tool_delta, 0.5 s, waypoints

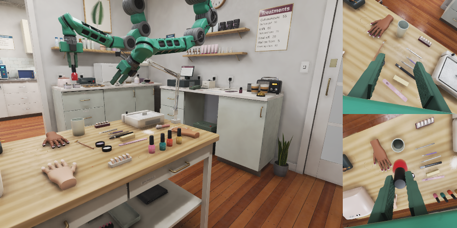R -564 4 1112, 0 100 0, 76 0 65, 21. L -287 76 989, -66 69 28, 38 0 92, 56. Base. Camera 1174, 0 24 97, 100 -1 0

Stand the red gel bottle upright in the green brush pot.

R499500500500500500495 L500499499 B494478500
